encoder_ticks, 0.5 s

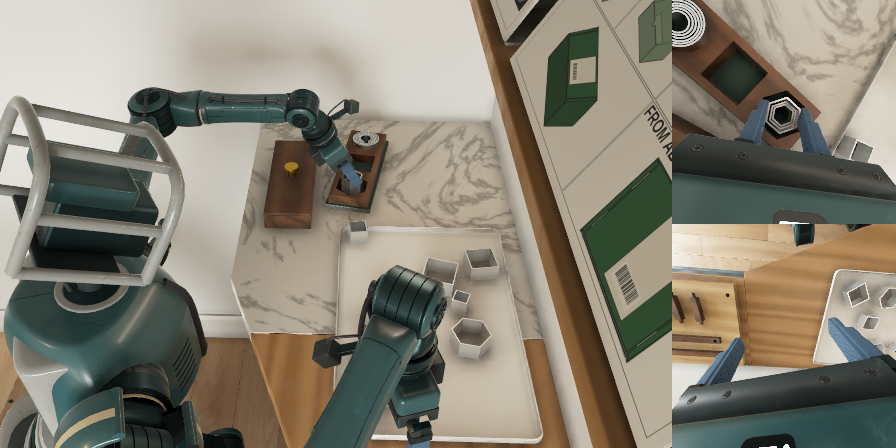R joints 144 57 -108 99 -56 113 -136, 370 -300 247, 0 0 -100, 0 100 0, 110. L joints 118 74 -112 98 85 -66 -152, 534 427 64, 50 1 -86, 5 -100 1, 40. Torso joints 266. Base. Camera 162 -763 986, 21 73 -65, 96 -27 0
3686,2695,821,3172,1405,3334,504,110,3386,2887,774,3159,3016,1296,318,40,266,0,0,2048

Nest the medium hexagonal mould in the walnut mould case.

3686,2697,821,3175,1405,3333,505,110,3374,2890,761,3166,3006,1318,326,32,267,0,0,2048
